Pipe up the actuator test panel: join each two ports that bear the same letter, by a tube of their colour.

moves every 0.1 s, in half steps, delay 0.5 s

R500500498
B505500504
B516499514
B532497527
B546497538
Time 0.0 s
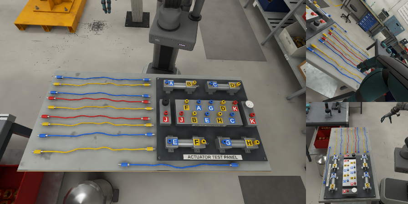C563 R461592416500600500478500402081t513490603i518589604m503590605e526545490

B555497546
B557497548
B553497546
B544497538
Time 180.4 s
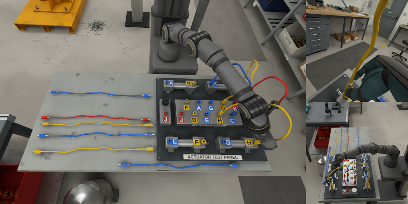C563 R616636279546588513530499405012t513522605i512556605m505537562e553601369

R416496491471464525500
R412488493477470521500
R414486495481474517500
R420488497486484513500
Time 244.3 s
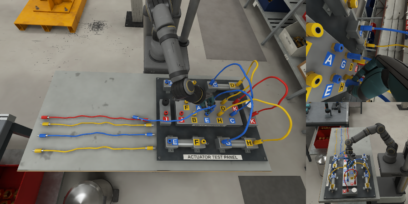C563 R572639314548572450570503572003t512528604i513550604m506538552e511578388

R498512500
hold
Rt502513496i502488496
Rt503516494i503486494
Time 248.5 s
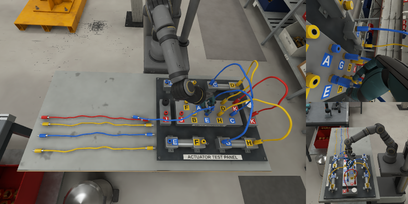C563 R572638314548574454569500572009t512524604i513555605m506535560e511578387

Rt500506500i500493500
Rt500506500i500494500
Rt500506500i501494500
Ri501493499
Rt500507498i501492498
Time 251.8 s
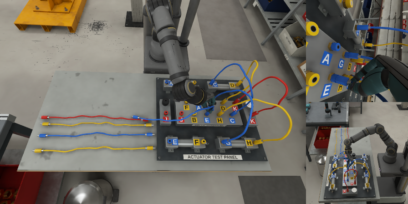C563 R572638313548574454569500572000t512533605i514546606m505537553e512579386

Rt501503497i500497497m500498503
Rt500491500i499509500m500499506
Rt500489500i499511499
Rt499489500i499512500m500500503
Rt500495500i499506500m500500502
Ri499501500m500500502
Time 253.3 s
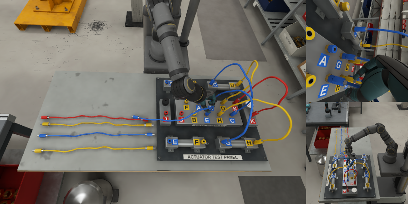C563 R569633316547575453571500571012t513522604i513557605m505536561e512575392

R408484503541554515500
R412494495540554511500
R415504487542554506500
R417510481542554504500
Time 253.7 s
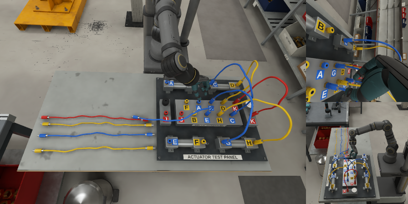C563 R555620324532583455582499557013t513522604i513557605m505537562e515568406

R419514477540554501500
R421518471540556499500
R421522467538556495500
R425526463538556491500
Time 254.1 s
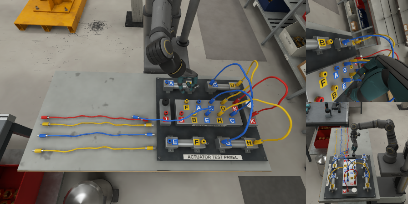C563 R538618325512594469596496527013t513522604i513557605m505537562e514568407

R427528461536556487500
R430532459533556485500
R432534454531556483500
R436538452531556481500
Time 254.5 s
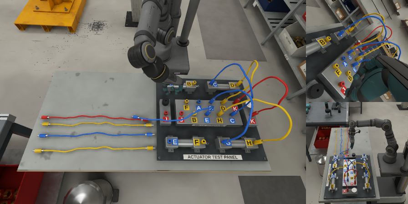C563 R524620322505599491599494492013t513522604i513557605m505537562e508571400

R440540450531556479500
R444542450529556477500
R450546450527556475500
R456548450527556471500
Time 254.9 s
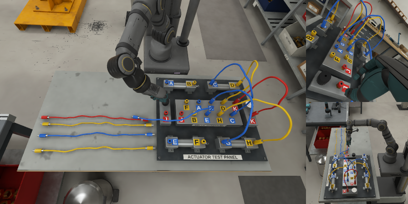C563 R511626315514599510590492457013t513522604i513557605m505537562e502577392

R462550449525556469500
R468552451525554467500
R474554455521554467500
R480556457519554465500
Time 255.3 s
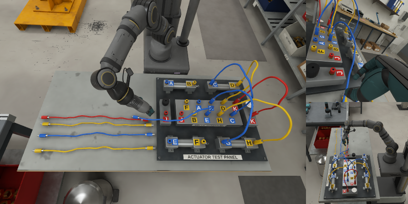C563 R501633307532592521569492428013t513522604i513557605m505537562e495586385

R487552464515550467500
R497548472513544470500
R509540482507534476500
R522536489503524482500
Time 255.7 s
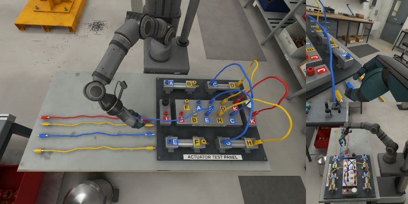C563 R496641298556581520540495408013t513522604i513557605m505537562e490594380

R520522495502514490500
R512512500
R504502500500502500500
hold
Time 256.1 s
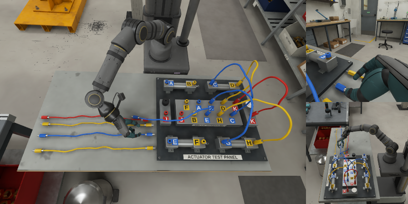C563 R494650291575566508511499401013t513522604i513557605m505537562e488597380

hold
hold
hold
hold
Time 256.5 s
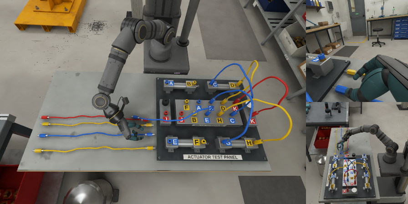C563 R497654290579561502502500400013t513522604i513557605m505537562e488596381

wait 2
R510508500
R522518501
R534530503
R540534503
R534530501
R524520501
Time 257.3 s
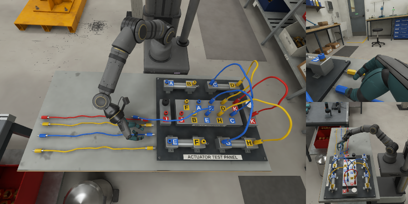C563 R498654290579561502502500400013t513522604i513557605m505537562e488596381

R512510502502498500500
hold
hold
Rt500502500i500498500
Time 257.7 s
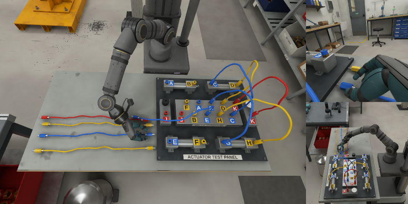C563 R503659291579561502503500400013t513522604i513557605m505537562e488596381

Rt500505500i500496500
hold
Rt500504500i500496500
Rt500504500i500496500
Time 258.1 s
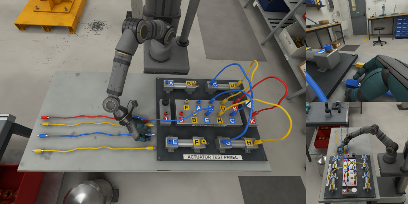C563 R506661291579561503503501400013t513522604i513557605m505537562e489596380

Rt500504500i500496500
Rt500501500i500499500
Rt501509497i502490497m500500499
Rt502519492i504481492m500500497
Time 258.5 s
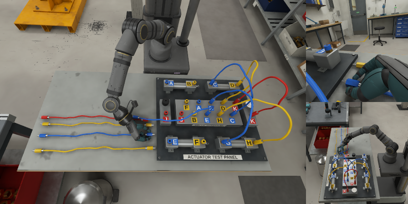C563 R506661291579561503503501400007t513526604i513554605m505537562e489596380

Rt503526488i505474487
R500498500m500500497
R500490500i501474487m500500497
R500480500
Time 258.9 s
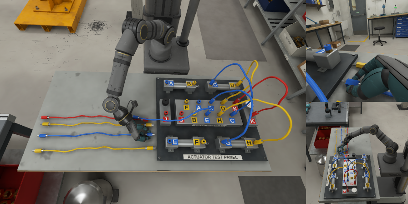C563 R506661291579561503503501400004t513527605i513552606m505537562e489596380

R500454500t505525488m500500497
R500432500
R500426500
R500436500m500500498
